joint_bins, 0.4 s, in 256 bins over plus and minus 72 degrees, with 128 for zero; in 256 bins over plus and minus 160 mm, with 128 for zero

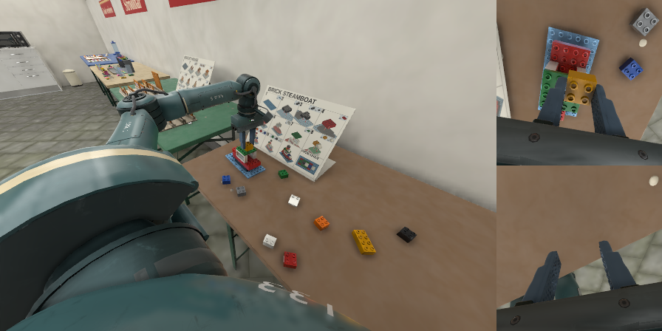R joints 112 89 -113 128 90 -89 -123, 321 -365 884, 0 0 -100, -30 -95 0, 48. L joints 87 73 -82 87 -91 95 97, 453 467 908, -1 0 -100, -99 11 1, 31. Torso joints 320. Base. Head 47 40. Camera 87 62 1257, 52 56 -64, 74 -68 0

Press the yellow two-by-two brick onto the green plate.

128 128 128 128 128 128 128 111 125 125 127 120 127 123 122 46 128 128 128 128 128 128
